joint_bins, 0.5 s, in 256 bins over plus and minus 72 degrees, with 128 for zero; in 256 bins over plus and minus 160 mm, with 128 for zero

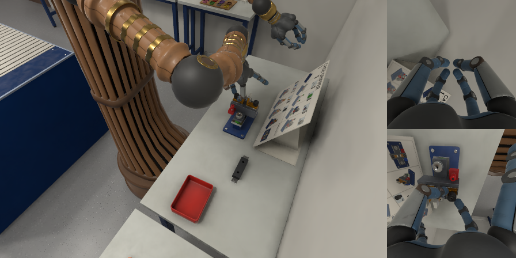R joints 24 81 -111 121 62 -72 -30, 501 44 159, 12 10 -99, -68 73 0, 28, tips 0 -24 179, 142 0 161, 0 24 178, -141 0 162. L joints 84 75 -115 127 9 -67 -27, 674 459 238, 75 27 -60, -11 95 29, 19, tips 0 19 179, 20 0 179, 0 -19 179, -19 0 179. Torso joints 505. Base. Camera 654 -721 845, -27 57 -78, 90 43 0

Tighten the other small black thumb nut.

128 128 128 128 128 128 129 24 128 132 128 129 128 127 128 124 128 128 128 128 128 128 128 128 128 128 128 25 128 128 128 128 128 128 128 128 128 128 128 128 128 128 128 128
